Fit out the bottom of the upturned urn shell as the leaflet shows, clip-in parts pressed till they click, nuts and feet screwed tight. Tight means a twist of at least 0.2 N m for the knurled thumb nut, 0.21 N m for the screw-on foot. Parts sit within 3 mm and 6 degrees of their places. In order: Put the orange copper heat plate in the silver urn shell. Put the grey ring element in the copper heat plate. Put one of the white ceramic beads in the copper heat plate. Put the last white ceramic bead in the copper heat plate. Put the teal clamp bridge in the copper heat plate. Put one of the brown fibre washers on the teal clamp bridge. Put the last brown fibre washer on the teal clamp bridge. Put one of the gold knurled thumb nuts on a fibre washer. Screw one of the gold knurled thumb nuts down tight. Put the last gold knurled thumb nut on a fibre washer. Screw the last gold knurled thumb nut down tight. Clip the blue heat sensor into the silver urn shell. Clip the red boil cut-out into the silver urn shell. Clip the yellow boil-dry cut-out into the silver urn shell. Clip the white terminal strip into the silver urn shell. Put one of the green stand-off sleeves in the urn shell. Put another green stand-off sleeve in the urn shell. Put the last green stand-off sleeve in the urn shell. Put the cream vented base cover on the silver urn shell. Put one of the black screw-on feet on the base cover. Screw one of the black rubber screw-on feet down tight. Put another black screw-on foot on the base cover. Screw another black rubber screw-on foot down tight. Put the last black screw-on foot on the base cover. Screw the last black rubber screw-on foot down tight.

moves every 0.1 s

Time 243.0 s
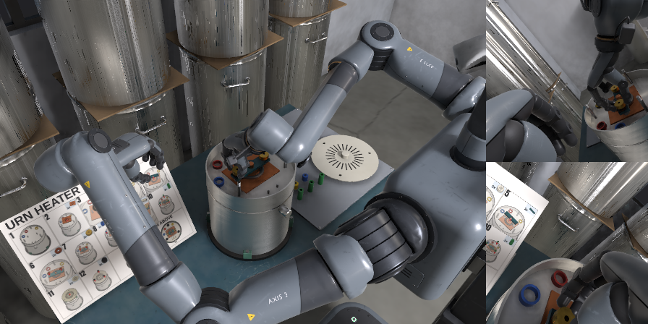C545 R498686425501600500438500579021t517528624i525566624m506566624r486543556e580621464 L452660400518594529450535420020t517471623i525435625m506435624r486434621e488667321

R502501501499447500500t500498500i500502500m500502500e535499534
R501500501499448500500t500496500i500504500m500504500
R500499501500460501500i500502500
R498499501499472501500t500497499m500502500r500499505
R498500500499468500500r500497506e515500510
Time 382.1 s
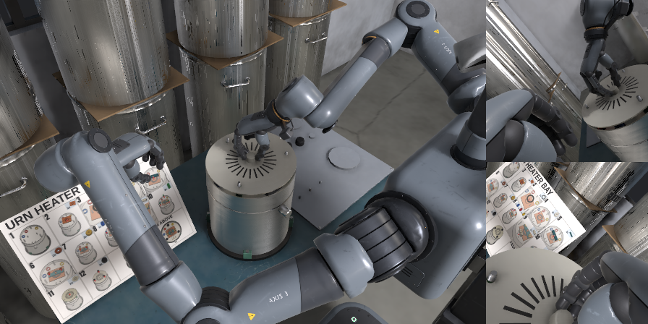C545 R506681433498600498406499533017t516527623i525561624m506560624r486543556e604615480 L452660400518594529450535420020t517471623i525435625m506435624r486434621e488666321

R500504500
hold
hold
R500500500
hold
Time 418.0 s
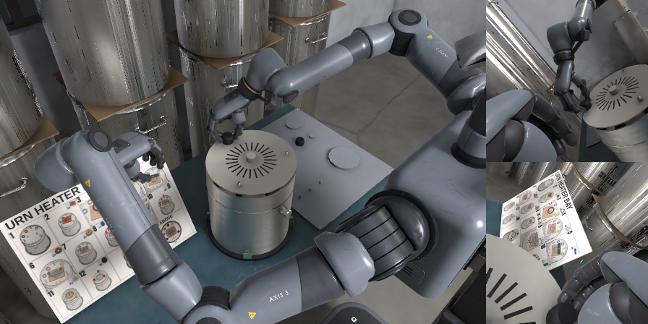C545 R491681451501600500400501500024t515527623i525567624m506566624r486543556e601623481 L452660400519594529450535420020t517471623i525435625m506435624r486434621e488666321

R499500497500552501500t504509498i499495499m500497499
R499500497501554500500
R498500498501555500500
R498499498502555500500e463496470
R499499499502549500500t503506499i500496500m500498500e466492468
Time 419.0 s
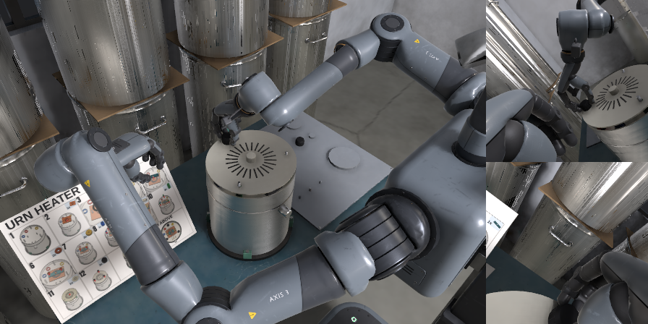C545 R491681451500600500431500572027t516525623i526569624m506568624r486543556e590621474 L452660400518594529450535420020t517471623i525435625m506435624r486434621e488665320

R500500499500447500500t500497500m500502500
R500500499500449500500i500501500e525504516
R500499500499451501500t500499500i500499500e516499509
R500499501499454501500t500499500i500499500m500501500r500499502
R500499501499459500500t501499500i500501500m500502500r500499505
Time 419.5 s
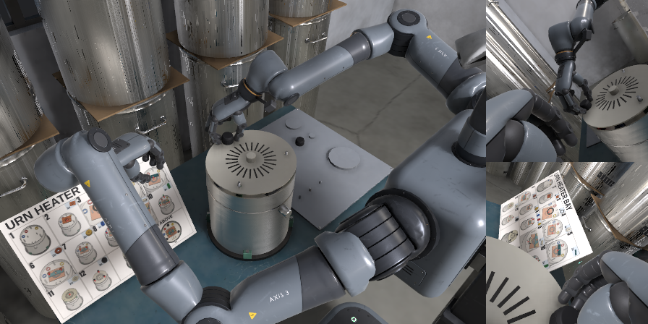C545 R491681450500600500401500485032t516522623i526571624m506570624r486543556e601623481 L452660400518594529450535420020t517471623i525435625m506435624r486434621e488666320

R500499499500459500500r500499505e493523500
R500500499500456500500t501499500r500499505e485537496
R501501500500454499500r500498504
R501501500500452499500
R501500499500450499500t500503500i500498500m500497500r500499504
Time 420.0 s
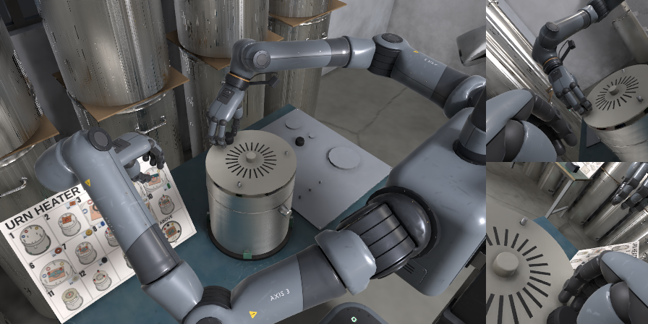C545 R491681451499600501445500416035t517521623i526572624m506572624r487540564e591636477 L452660401518594529450535420020t517471623i525435625m506435624r486434621e489665320

R500499498500456499500t500509500i499492500m500492500
R500498498500462499500t500501500i500501500m500501500
R501498499500468499500t500505500i500501500m500501500r500500499
R502499497501480499500t500508498i500501499m500501499r500500497
Rt501509498i500497499m500498499
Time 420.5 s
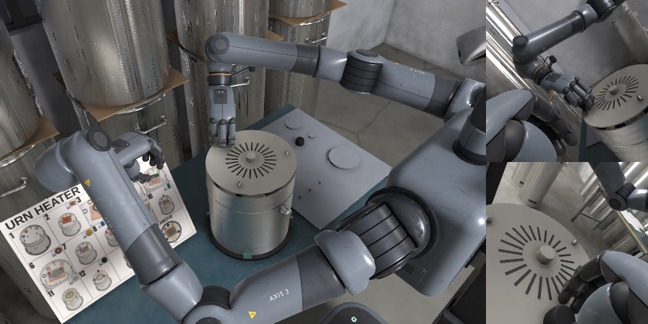C545 R491681450499600499507500400032t517522624i526570624m506570624r487540565e572635458 L452660400518594529450535420020t517471623i525435625m506435624r486434621e488665320

Rt500512498i500495499m500495499r500500497
Rr500500497
R501499497500502499500r500500497
R500499497500515499500i500498500r500500497e515503523
R500500497500528499500t501510498r500500497
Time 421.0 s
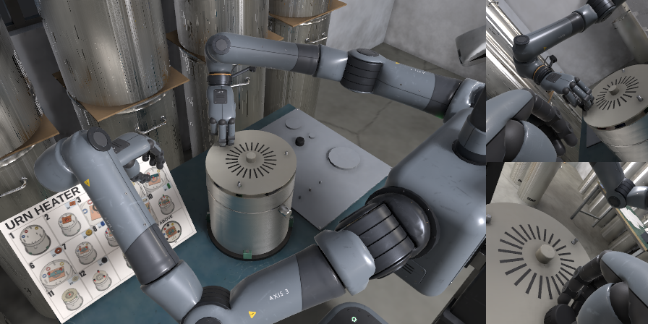C545 R491681451499600500498500400026t517524624i525567624m506565623r487540561e575635461 L452660400519594529450535420020t517471623i525435625m506435624r486434621e488665320

R502500497500535499500e536504541
R503500497499543499500r500501498
R502501496499550499500t504509498
R502501496499550499500r500501499e538485526
R502500496499546500500t505511498i500496499m500498500r500501499
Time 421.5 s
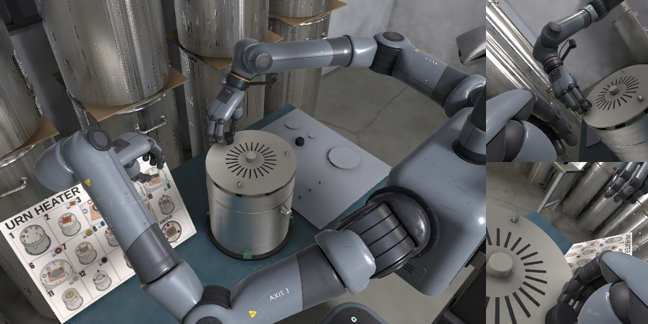C545 R491681451500600501426501433024t515526623i525567624m506565623r487541558e596633480 L452660401519594529450535420020t517471623i525435625m506435624r486434621e488665320

R501500496499545500500r500501499
R501500496499544500500t504510498i499495499r500501499
R501500496500543500500e502479498
R500500496500545500500e494484494
R500500496500548500500t504509498e487490491
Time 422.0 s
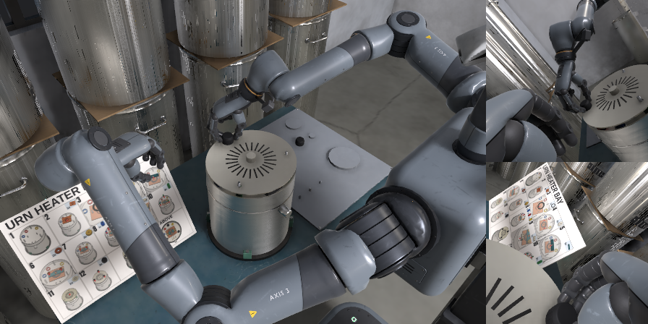C545 R491681451500600500401500510023t515526623i525567624m506565624r486543557e601623481 L452660401518594529450535420020t517471623i525435625m506435624r486434621e488665320

R500500497501551500500
R499500497501554500500
R499500498501556500500e463496472
R499499498501555500500t504509498
R499499498502537500500t502504500i500497500m500499500
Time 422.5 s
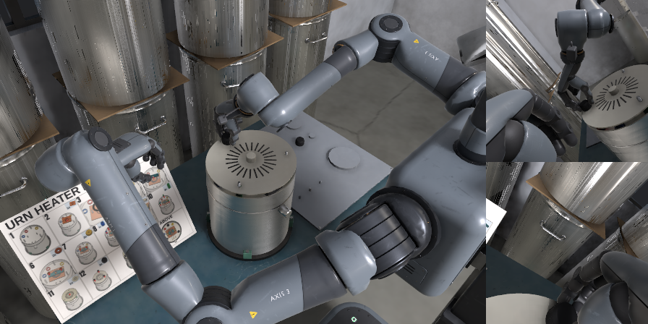C545 R491681451500600499455501589023t516527623i525567624m506565624r486543556e585621470 L453660400518594529450535420020t517471623i525435625m506435624r486434621e489665320

R499500498502509500500t499500500i500501500m500501500
R499500499501481500500t500499500
R499500499500460500500t500498500i500501500m500501500e525499522
R500500499500451500500t500498500i500502500m500502500
R500500499499448500500t500497500i500503500m500503500e532502523
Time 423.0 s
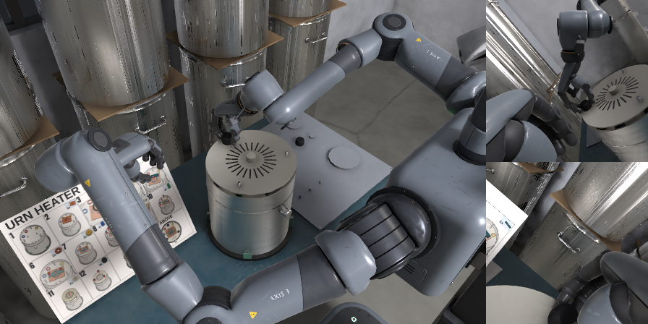C545 R491681451500600500423500564028t515524623i526569624m506568624r486543556e592621476 L452660400518594529450535420020t517471623i525435625m506435624r486434621e489665320

R500500498499448500500t500497500i500503500
R500500499499450501500i500501500e520501512
R500499500499453501500t501498500i500501500m500502500r500499504
R500499501500457501500m500502500r500499505
R500500500500459500500m500502500r500499505
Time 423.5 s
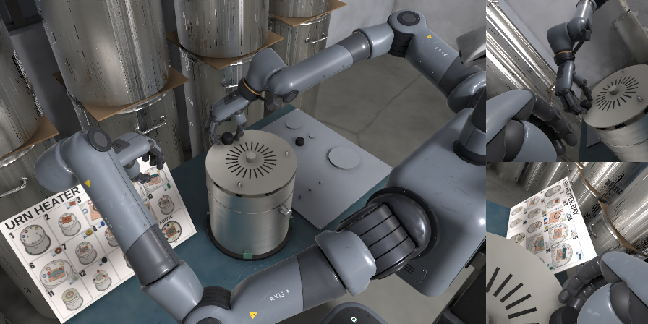C545 R491681450500600501403500478034t516521623i526572624m506571624r487542560e601623482 L452660400518594529450535420020t517471623i525435625m506435624r486434621e489665320

R500499499500457499500r500499505e487530497
R500500499499456499500m500501500r500499505
R501501500499453499500
R501499499500450500500t501500500r500500503
R501499498500452500500i499495500m500494500
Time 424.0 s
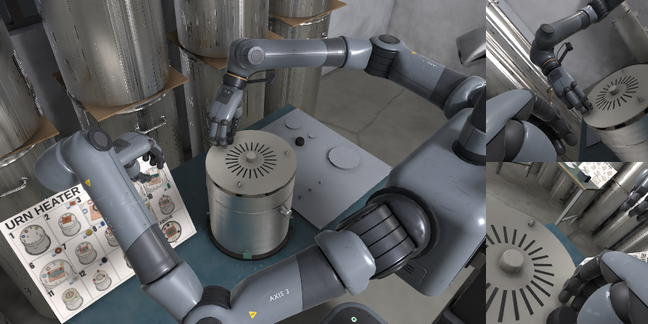C545 R491681450499600500454500411036t516521623i526572624m506573624r487540566e588636475 L452660401518594529450535420020t517471623i525435625m506435624r486434621e488665320

R500499499500460499500i499490500m500489500
R500499499501464499500t500504500i500499500m500499500r500500499
R501499498501473499500t500511498i500499499m500500499r500500497
R502500498t500515498i500498499m500500499
R502500499501497499500m500497499r500500497
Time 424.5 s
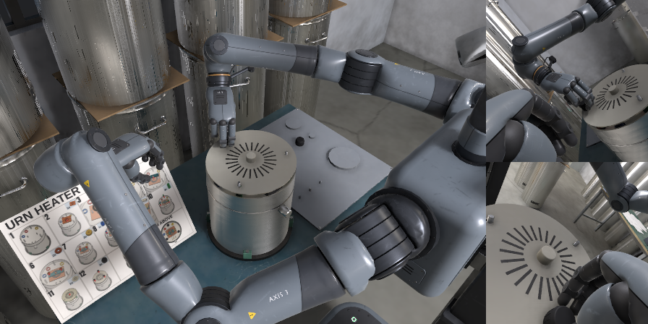C545 R491681450499600499507499400029t518522623i525567624m506568624r487541564e572635457 L452660400518594529450535420020t517471623i525435625m506435624r486434621e488665320

Ri500497500r500500497
R501499497t501511498r500500497
R500499497501508499500i500497499r500500497e507497513
R500499497501523499500r500500497
R501500497500533499500e535501542 Le499499500
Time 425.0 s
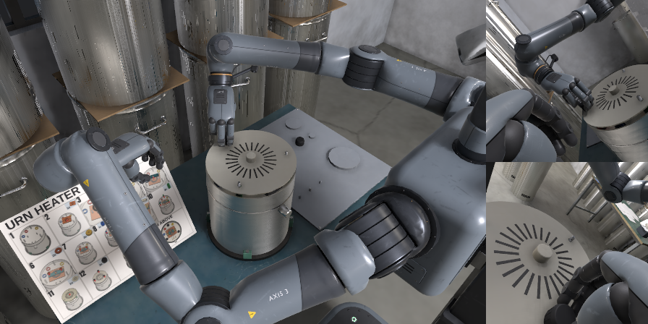C545 R491681451499600501492501400025t516524624i525566624m506565623r487541560e577634464 L452660400519594529450535420020t517471623i525435625m506435624r486434621e489665320

R502500497499541499500r500501497
R502500497499549499500t503510498
R502501496499550500500e540484530
R502501496500547500500t504509498r500501499
R501501496500544500500
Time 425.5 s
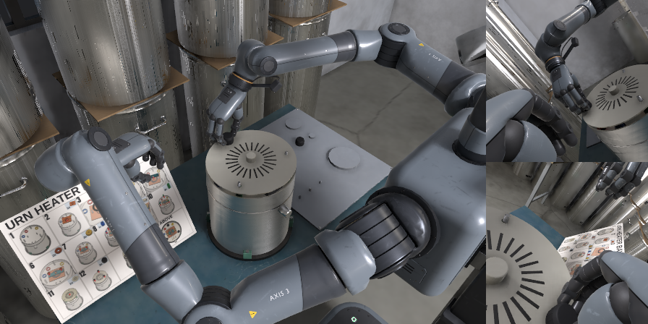C545 R491681451500600501419501441024t515526623i525567624m506565623r487542557e597628480 L452660401518594529450535420020t517471623i525435625m506435624r486434621e488665320

R500500496499542500500r500501499
R501501496499541500500e508488502
R501501497500542500500m500499500e500499500
R500501497500546500500t505509499
R500500497500549500500i499494499m500497499
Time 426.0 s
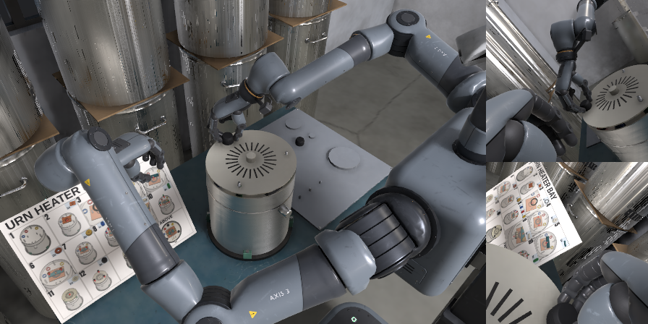C545 R491681451501600499402501518024t516526623i525567624m506566623r486543556e600622481 L452660401518594529450535420020t517471623i525435625m506435624r486434621e488665320

R499500498501552500500
R499500498501555500500e467493476
R499500498502555500500
R499500498502550500500t502507499i499495499m500498500
R499500498502526500500t501502500i500498500m500499500
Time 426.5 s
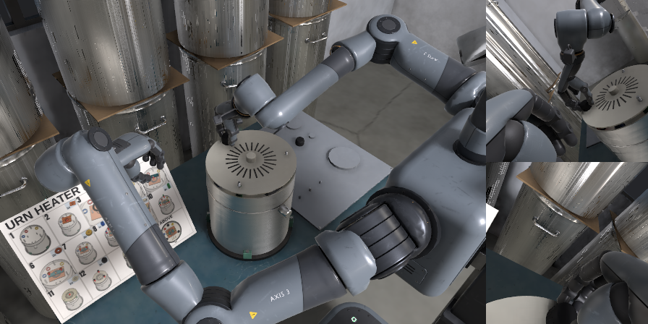C545 R491681451500600499460501592024t517526624i525567624m506565623r486543556e584621469 L452660400518594529450535420020t517471623i525435625m506435624r486434621e488665320

R499500499501497500500t500499500i500501500m500501500
R499501499500472500500i500501500e518498516
R499501499500455501500t500498500i500502500m500502500
R500500499500448501500t500497500i500502500m500502500e532501525
R500500498500448500500t500496500i500503500m500504500
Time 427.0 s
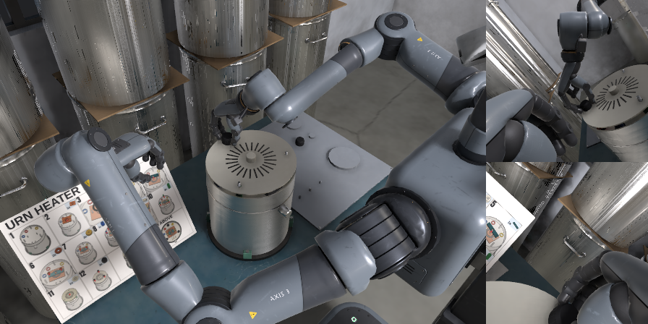C545 R491681450500600500419500558029t517524624i526570625m506569624r486543556e593621477 L452660400518594529450535420020t517471623i525435625m506435624r486434621e489665320

R500500499500449500500i500502500
R500500500499450500500m500502500r500500501e516499509
R500499501499454501500r500499504
R500499501499458501500t500499500r500499505
R500499500499459500500i500501500m500501501r500498506
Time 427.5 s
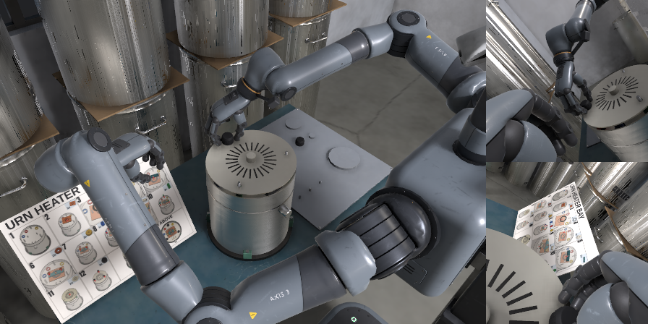C545 R491681450500600500404500471034t517521624i526572625m506571624r487542559e601623482 L452660400518594529450535420020t517471623i525435625m506435624r486434621e489665320

R500499499500457500500r500499505e484535496
R501500499500454500500r500499504
R501501500500451499500m500501500
R500499499500450499500t500504500i500498500m500497500r500500503
R500499498500455499500t500510500i499492500m500492500r500500502
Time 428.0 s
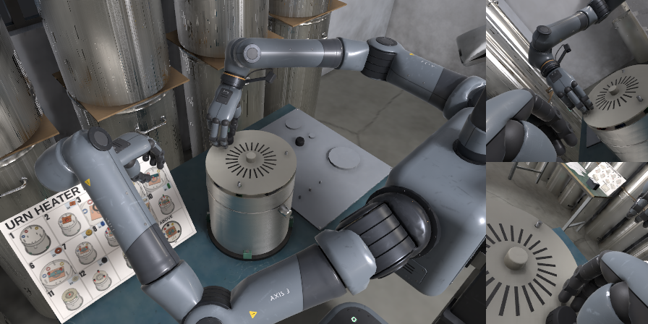C545 R491681451499600500461500408035t517520624i526572625m506572625r487540565e586637473 L452660401518594529450535420020t517471623i525435625m506435624r486434621e489665320

R501499498500462499500t500503500i500499500m500499500
R501499498501467499500t500506498i500500499m500500499r500500499
R501499497501479499500t500509497i500500499m500500498r500500497
R501499497501492499500t500510498m500498499
Rt500511498i500497500m500497499r500500497
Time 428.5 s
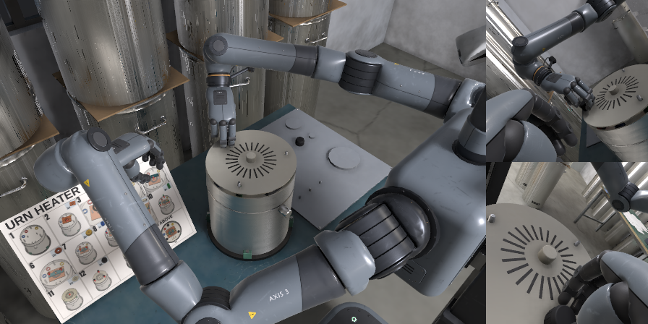C545 R491681451499600499508499400029t518523623i526568624m506568623r487541564e572634457 L452660400518594529450535420020t517471623i525435625m506435624r486434621e488665320

Rt500511498r500500497
R501499497501501499500i500498500m500498500r500500497
R500499497501513499500r500500497e514499521
R500499497500528499500r500500497
R502500497500535499500e538501542
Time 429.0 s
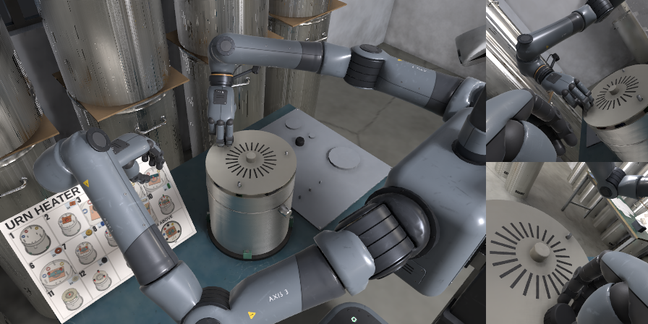C545 R491681451499600500487500401025t516525623i525567624m506565623r487541560e578635465 L452660400519594529450535420020t517471623i525435625m506435624r486434621e489665320

R503500497500542499500r500501497
R502500496499550499500e545490536
R502500495499549500500e537480526
R502500496499544500500r500501499
R501500496499542500500t504508499
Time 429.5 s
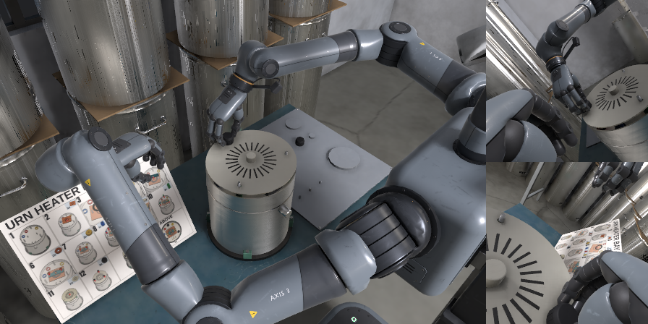C545 R491681451500600500417500444024t514526623i525567624m506566623r487542557e598628481 L452660401519594529450535420020t517471623i525435625m506435624r486434621e488665320

R500499496500541500500t504510498i500496499m500497499
R500500497500540500500r500501500e506489501
R500500497500543500500i500495499
R500500497500547500500
R499500497501550500500
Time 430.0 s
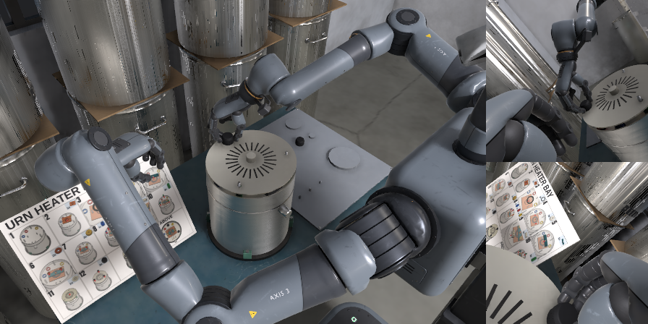C545 R491681451501600499402501521023t515527623i525567624m506565623r486543557e600621480 L452660401518594529450535420020t517471623i525435625m506435624r486434621e488665320

R499500497501553500500
R499499498501555501500
R499499498502555500500
R499499498502547500500t503506499i500497499m500498500e467499470
R499499498502520500500t501501500i500499500m500499500
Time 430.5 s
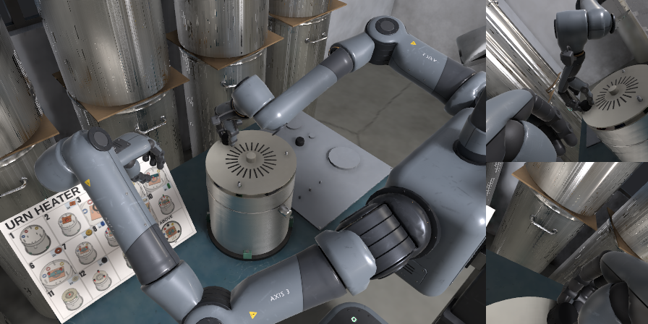C545 R491681451500600499462501593023t515527623i525567624m506566623r486543557e583621469 L452660400518594529450535420020t517471623i525435625m506435624r486434621e488665320

R500499499501491500500t500499500i500501500m500501500
R500500500500468500500t500498500i500501500
R499500499500454500500t500498500i500502500m500502500e530500525
R500500498500448500500t500497500i500502500m500502500
R500500499500448500500t500497500m500502499e530504521
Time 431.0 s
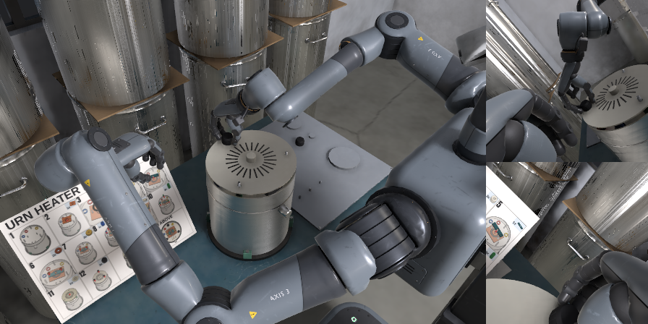C545 R491681450501600500416501555029t515524623i526570624m506569624r486543557e594621477 L452660400518594529450535420020t517471623i525435625m506435624r486434621e488665320

R501500500499449501500m500502499
R501499500499450501500e517498509
R500499501499455501500
R500499500499459500500m500500501r500499502
R499500499500459500500t501499500i500501500m500501501r500498506e492527500
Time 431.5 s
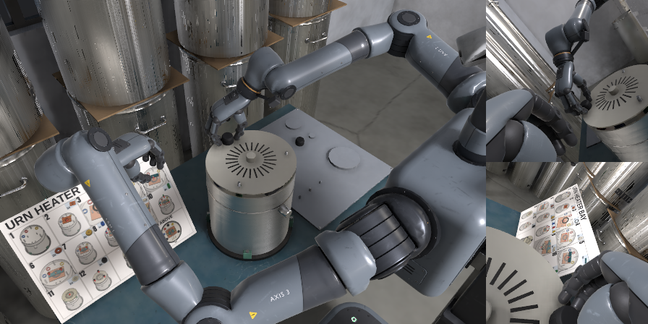C545 R491681450500600500405500469033t515522623i526571624m506571623r486543557e601623482 L452660400518594529450535420020t517471623i525435625m506435624r486434621e488665320

R500499499500456500500r500498506e482536495
R501500500500453499500i500501500
R501500500500450499500m500501500
R500499499500451499500t501504501i500497501m500497501r500499504
R500499498500457499500t501500500i499491500m500492500
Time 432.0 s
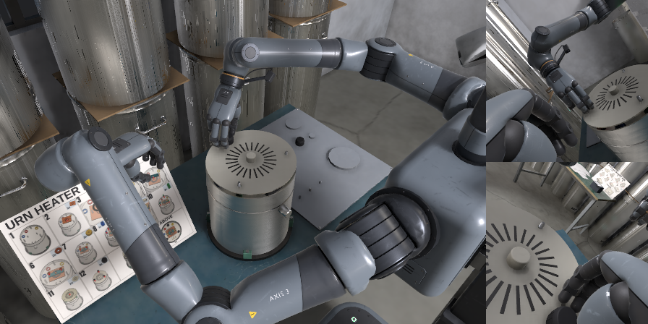C545 R491681450499600500464500407035t516521623i526572625m506571624r487541563e585637473 L452660401518594529450535420020t517471623i525435625m506435624r486434621e488665320

R501499498500463499500t501502500i500499500m500501500
R501499499501468500500t500506499i500500499m500501499r500500499
R501499499501481499500t500511498i500501499m500501499r500500497
hold
R502500498501499499500t500512498i500497500m500496500r500500497
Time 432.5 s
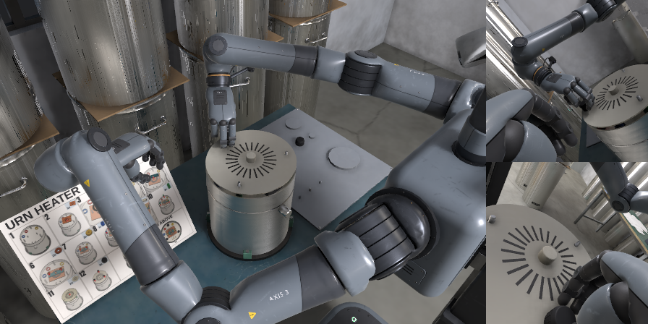C545 R491681450500600499508499400030t518522623i525568624m506569623r487540564e571634456 L452660400518594529450535420020t517471623i525435625m506435624r486434621e488665320

Rm500497500r500500497
R501499497i500498500
R500499497501502499500t501510498r500500497e499495501
R499499497501514499500e514498521
R500499497501528499500r500501497e530502540
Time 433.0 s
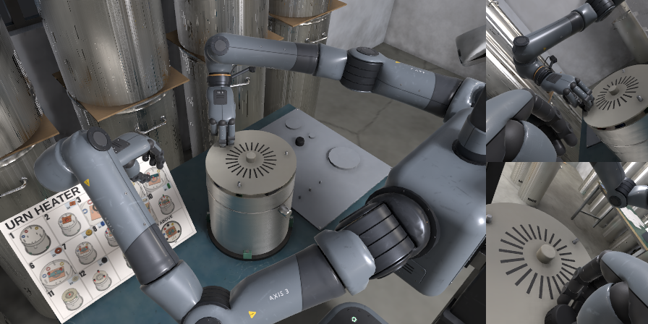C545 R491681451500600500498500400026t517524623i525566624m506566623r487540560e574634461 L452660400519594529450535420020t517471623i525435625m506435624r486434621e489664320

R502500497500535500500
R503500497499544500500e543496542
R502500497499551499500r500501499
R502500496499549499500
R501500496500545500500t504510498i500495499m500498499r500501499
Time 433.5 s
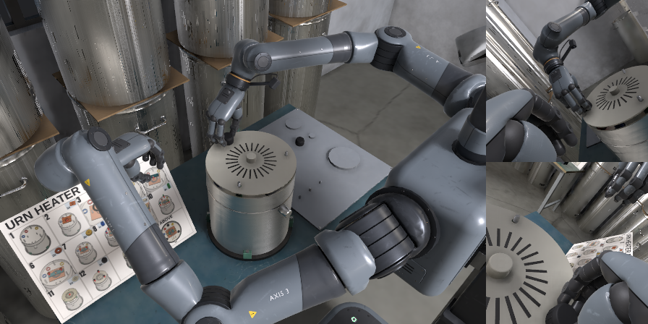C545 R491681451500600500426501433025t515525623i525567624m506566623r487542557e595630480 L452660401518594529450535420020t517471623i525435625m506435624r486434621e488665320

R501500497500543500500r500501499
R501500497499542501500
R500500497500541500500m500498500e504488500
R500500497500543500500
R500500497500547500500t504510499
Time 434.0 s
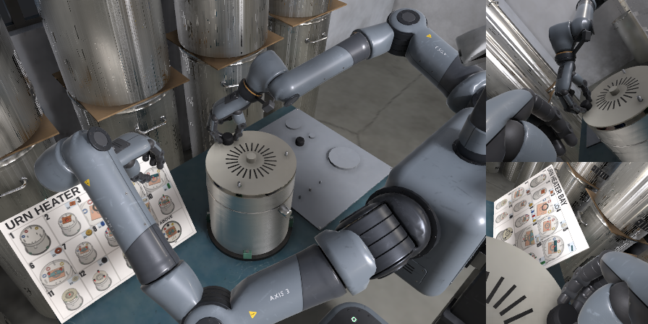C545 R491681451501600499400501507024t515526623i525567624m506565623r486543556e601621481 L452660400518594529450535420020t517471623i525435625m506435624r486434621e488665320

R500500497501551500500
R500500498501554500500
R500500498501555500500
R499500499502555500500e462497468
R499500499502542500500t502504499i500496499m500498499
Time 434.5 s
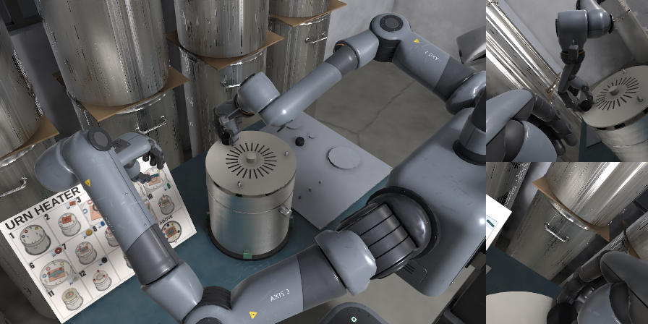C545 R491681451500600498451501587023t516527624i525568624m506566624r486543556e586620471 L452660400518594529450535420020t517471623i525435625m506435624r486434621e488665320

R499499499502514500500t500501500i500499500m500499500
R499500499501486500500t500499500i500501500m500501500
R499500499500464500500t500498500i500502500m500501500
R499500499500452500500t500498500i500502500m500502500e532500526
R500500499500448501500t500497500i500503500m500502500
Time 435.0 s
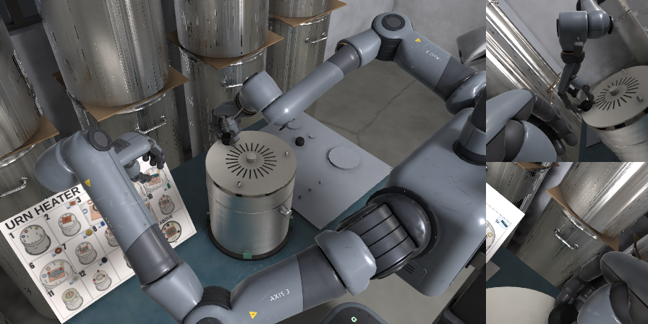C545 R491681450501600500426501567028t516524624i526570624m506568624r486543556e591620475 L452660400518594529450535420020t517471623i525435625m506435624r486434621e488665320

R500500499500448501500t500496500m500504500e529503520
R501500500500450500500t500497500
R501500500499452500500t500498500m500502500r500499502e513499507
R500499500499456501500t501499500m500501500r500498504
R499499500499459501500r500499505
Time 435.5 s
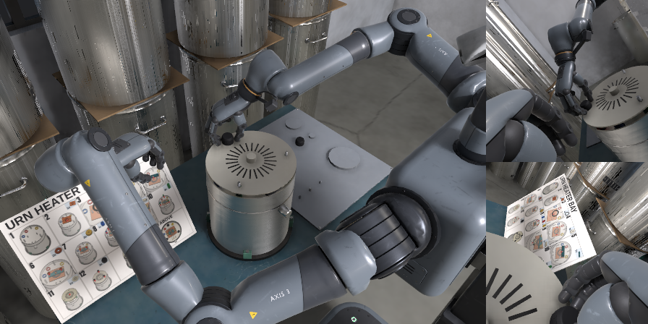C545 R491681450500600500402500481035t516521624i526572625m506572624r487542558e601622481 L452660400518594529450535420020t517471623i525435625m506435624r486434621e489665320

R499500500500458500500i500501500r500499505e489530499
R500500500500456499500r500499505e481537493
R501500500500453499500
R501499499500450499500r500500502
R501499498500451500500t500506500i500495500m500496500r500500503
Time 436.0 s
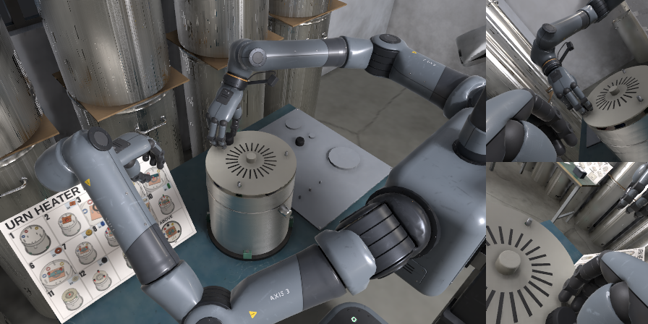C545 R491681450499600500451500413036t517520624i526573625m506572624r487540565e589636475 L452660401518594529450535420020t517471623i525435625m506435624r486434621e488665320

R501499498500458500500t500508500i499490500m500490500r500500502
R500499499501464499500t500504499i500499500m500499500
R501499498501471499500t500507498i500501499m500501499r500500498
R501500497501484499500t500510497i500501499m500502499r500500497
R501499498t500510498r500500497
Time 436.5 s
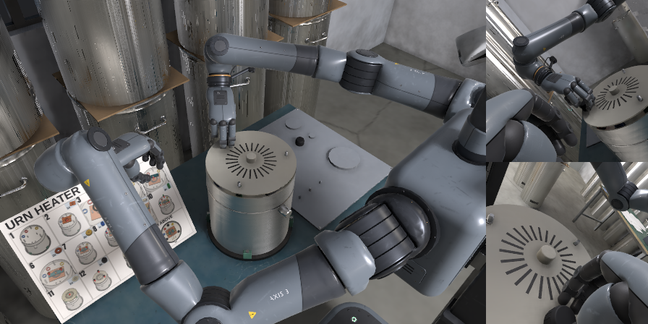C545 R491682450499600499507499400030t517523623i526569624m506569624r487540565e572635457 L452660400518594529450535420020t517471623i525435625m506435624r486434621e488665320

Rt500511498i500497500m500497500r500500497
Rr500500497
R501498497501505499500t501515497i500496499m500496499r500500497
R500499496501516499500t502523493i499492498m500493497r500500497e518501525
R501499496500525499500t503525492i499491497m500493497r500500497
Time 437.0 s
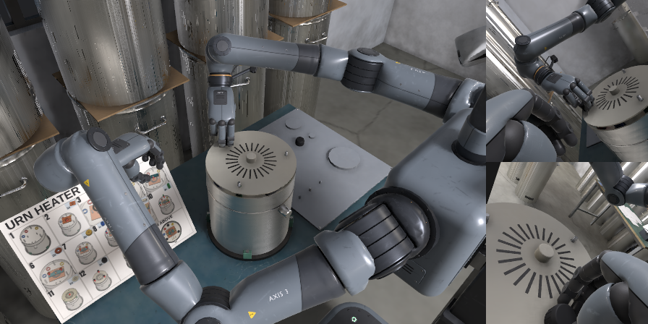C545 R491682451499600501497500400023t516525623i525566624m506564622r487540560e575635462 L452660400519594529450535420020t517471623i525435625m506435624r486434621e488665320

R502499496499529499500t503526492i499490498m500493498
R502499495499529499500r500501498
R501499495500530499500t506525492
R501499495500530499500i499490497
R501500495500529500500t507526492r500501499
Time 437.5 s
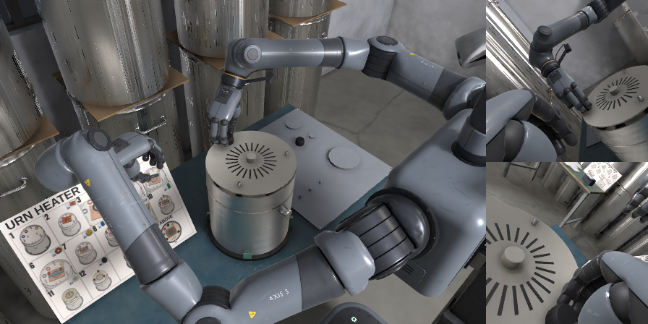C545 R491681451500600500444500417021t514526623i525565624m506563623r487541558e590636477 L452660401518594529450535420020t517471623i525435625m506435624r486434621e488665320

R501500495500530500500t507526492e521487514
R501500495500530499500
R501500495500530499500
R500500495500529500500
R500500496500530500500
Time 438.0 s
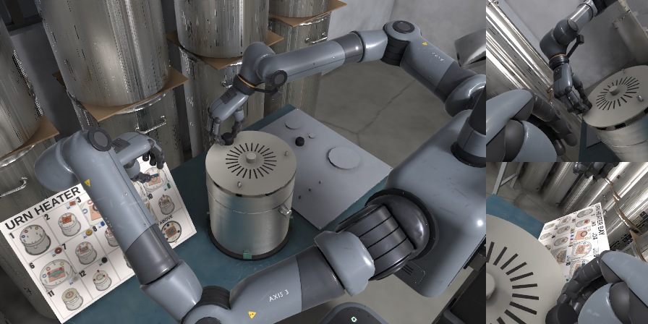C545 R491681451500600500409500459021t514527623i525565624m506563623r487542557e600628482 L452660401518594529450535420020t517471623i525435625m506435624r486434621e488666320

R500500496500530500500t509526491r500501500
R500500496500530500500
R500500496500530500500
R499500496500530500500
R499500496500530500500
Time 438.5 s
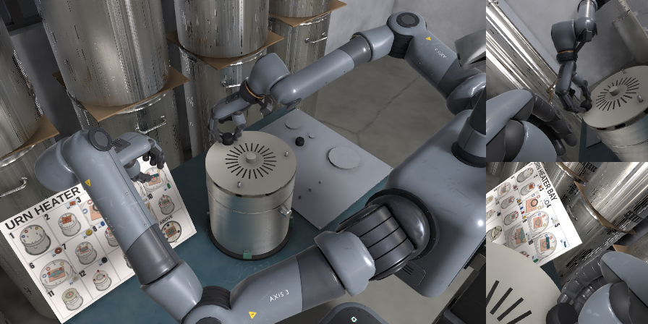C545 R491681451500600500401500513021t513527623i525566624m506564623r486543557e601623481 L452660401518594529450535420020t517471623i525435625m506435624r486434621e488666320

R499500496501531499500t510525492m500492497
R498500497501531499500
R498500497501528500500t512524492
R500500499500495500500
Rt514524492
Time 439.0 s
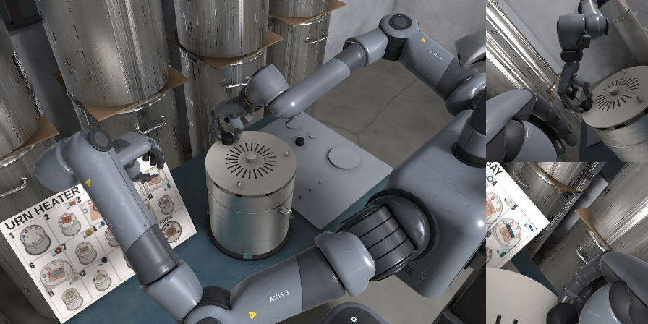C545 R491681451500600500411500545021t513528623i525566624m506564623r486543557e597623479 L452660400518594529450535420020t517471623i525435625m506435624r486434621e488666320

hold
hold
R498500497
R499500499500500500500
hold
